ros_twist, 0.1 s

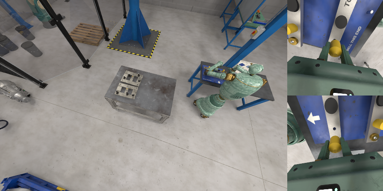R 416 -33 167, 0 0 -100, 100 0 0, 31. L 446 257 166, 0 0 -100, -100 0 0, 31. Base. Camera -1105 1389 1613, 45 6 -89, 20 -98 3

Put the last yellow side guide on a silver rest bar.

right_twist: {linear: {x: 0.000, y: 0.000, z: 0.000}, angular: {x: 0.00, y: 0.00, z: 0.00}}
right_gripper: {position: 0.000}
left_twist: {linear: {x: 0.000, y: 0.000, z: 0.000}, angular: {x: 0.00, y: 0.00, z: 0.00}}
left_gripper: {position: 0.000}
cmd_vel: {linear: {x: -0.004, y: 0.011}, angular: {z: 0.01}}
